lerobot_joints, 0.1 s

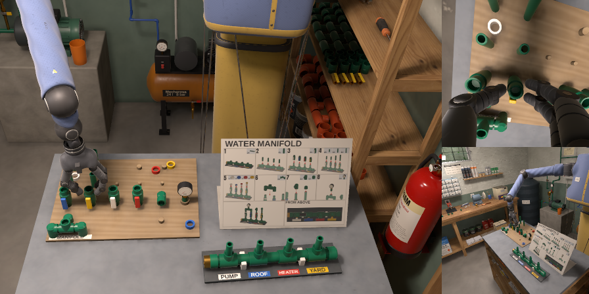R joints 89 57 -122 91 -56 2 17, 716 -505 904, -2 7 -100, -29 95 7, 35, tips 0 -30 177, 15 28 178, -15 28 178. Torso joints 914. Base. Camera 1747 -44 2092, -73 -3 -68, -8 100 5
{"j1.pos": 89.1, "j2.pos": 57.4, "j3.pos": -121.6, "j4.pos": 91.2, "j5.pos": -56.5, "j6.pos": 2.5, "j7.pos": 16.6, "grip.pos": 23, "thumb_x.pos": 0.0, "thumb_y.pos": -29.7, "thumb_z.pos": 176.5, "index_x.pos": 15.2, "index_y.pos": 28.4, "index_z.pos": 178.5, "middle_x.pos": -15.2, "middle_y.pos": 28.2, "middle_z.pos": 177.7, "t1.pos": 914.5, "forward.pos": 0.0, "left.pos": 0.0, "turn_left.pos": 0.0}

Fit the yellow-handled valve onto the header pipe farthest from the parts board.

{"j1.pos": 89.1, "j2.pos": 57.5, "j3.pos": -121.6, "j4.pos": 91.2, "j5.pos": -56.5, "j6.pos": 2.4, "j7.pos": 16.6, "grip.pos": 23, "thumb_x.pos": 0.0, "thumb_y.pos": -27.9, "thumb_z.pos": 176.6, "index_x.pos": 15.2, "index_y.pos": 25.8, "index_z.pos": 178.0, "middle_x.pos": -15.2, "middle_y.pos": 26.7, "middle_z.pos": 177.7, "t1.pos": 914.5, "forward.pos": 0.0, "left.pos": 0.0, "turn_left.pos": 0.0}
